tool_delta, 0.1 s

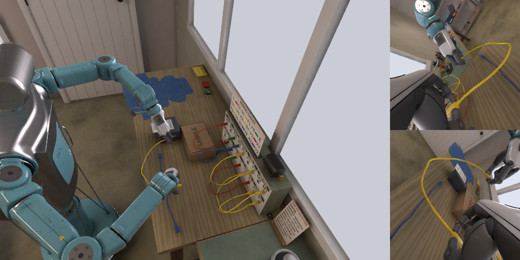R -45 886 516, 32 95 2, -9 0 100, 1, tips 17 35 106, 19 57 108, 7 45 63. L -88 820 710, 33 94 9, -45 7 89, 2, tips 15 -35 106, 18 -58 107, 6 -45 62. Base. Camera 1800, 2 73 69, 100 -3 0

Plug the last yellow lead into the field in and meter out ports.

R491505490495501483499t501509496i501491495m500500500 L510487531506501514499t501494497i502509495m500500501
